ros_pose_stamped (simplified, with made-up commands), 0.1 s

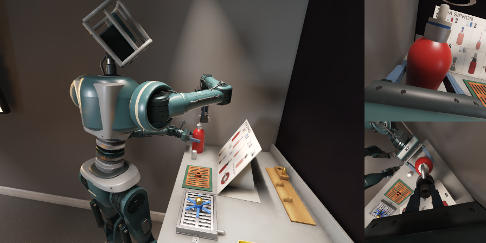R 564 -167 291, 0 -1 -100, 100 -9 0, 25. L 571 -137 99, 41 -90 -18, -91 -41 -1, 83. Base. Camera -394 -625 573, 79 52 -31, 56 -83 4
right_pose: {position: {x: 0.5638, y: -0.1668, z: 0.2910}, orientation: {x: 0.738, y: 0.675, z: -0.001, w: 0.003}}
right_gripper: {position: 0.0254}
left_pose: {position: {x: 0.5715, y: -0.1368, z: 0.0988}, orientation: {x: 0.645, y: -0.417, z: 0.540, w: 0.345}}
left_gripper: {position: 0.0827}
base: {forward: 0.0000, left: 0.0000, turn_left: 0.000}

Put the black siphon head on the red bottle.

right_pose: {position: {x: 0.5644, y: -0.1623, z: 0.2910}, orientation: {x: 0.738, y: 0.675, z: -0.001, w: 0.003}}
right_gripper: {position: 0.0002}
left_pose: {position: {x: 0.5715, y: -0.1369, z: 0.0988}, orientation: {x: 0.645, y: -0.418, z: 0.539, w: 0.345}}
left_gripper: {position: 0.0728}
base: {forward: 0.0002, left: -0.0001, turn_left: 0.000}
